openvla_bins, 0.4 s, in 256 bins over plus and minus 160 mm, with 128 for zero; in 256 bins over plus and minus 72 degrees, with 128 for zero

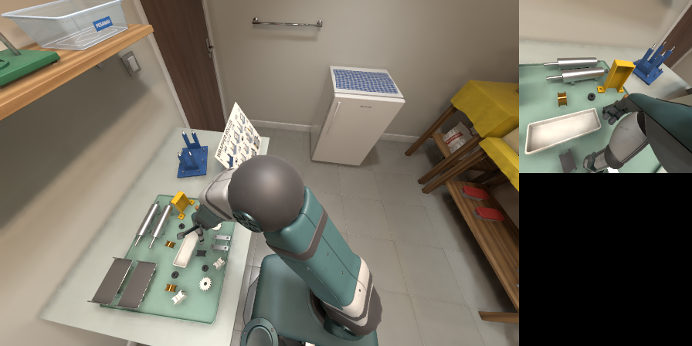R -248 246 710, -13 84 53, -47 -52 71, 68, tips 15 5 125, 21 88 125, 4 89 125. Base. Camera 803, 0 -60 -80

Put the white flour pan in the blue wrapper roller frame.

115 139 130 142 112 106 183 128 128 128 128 128 128 128 128 128 128 128 128
